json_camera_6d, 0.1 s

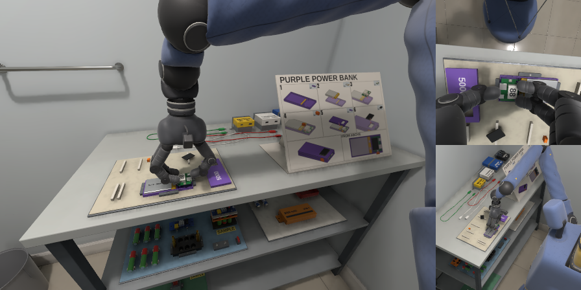R -89 87 441, -5 89 45, -96 7 -26, 27, tips 0 -25 159, 15 24 161, -15 24 160. Base. Head -14 28. Camera 313, 0 -88 -47
{"arm": {"position": [-0.089, 0.087, 0.441], "rotation": [0.264, 0.443, -0.857, -0.963, 0.074, -0.259], "gripper": 0.027, "thumb": [0.000, -0.025, 0.159], "index": [0.015, 0.024, 0.161], "middle": [-0.015, 0.024, 0.160]}, "base": [0.000, 0.000, 0.000], "head": [-0.244, 0.488]}

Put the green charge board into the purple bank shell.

{"arm": {"position": [-0.088, 0.090, 0.443], "rotation": [0.264, 0.467, -0.844, -0.963, 0.072, -0.261], "gripper": 0.012, "thumb": [0.000, -0.020, 0.157], "index": [0.015, 0.019, 0.158], "middle": [-0.015, 0.020, 0.159]}, "base": [0.000, 0.000, 0.000], "head": [-0.243, 0.488]}
